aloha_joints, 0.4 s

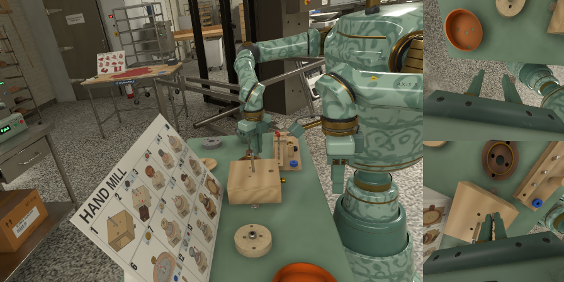R joints 95 17 -105 101 -119 90 -59, 414 -36 123, -1 -1 -100, -89 -45 1, 7. L joints 111 84 -105 132 128 -110 61, 328 356 219, -1 0 -100, -38 -92 0, 40. Torso joints 377. Base. Camera 604 870 598, -4 -91 -41, -98 10 -14
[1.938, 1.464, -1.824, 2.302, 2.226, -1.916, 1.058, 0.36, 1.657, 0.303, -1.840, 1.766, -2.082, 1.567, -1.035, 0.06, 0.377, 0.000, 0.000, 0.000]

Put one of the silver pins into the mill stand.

[1.939, 1.465, -1.824, 2.303, 2.226, -1.915, 1.057, 0.36, 1.647, 0.209, -1.834, 1.563, -2.044, 1.557, -1.142, 0.00, 0.377, 0.000, 0.000, 0.000]
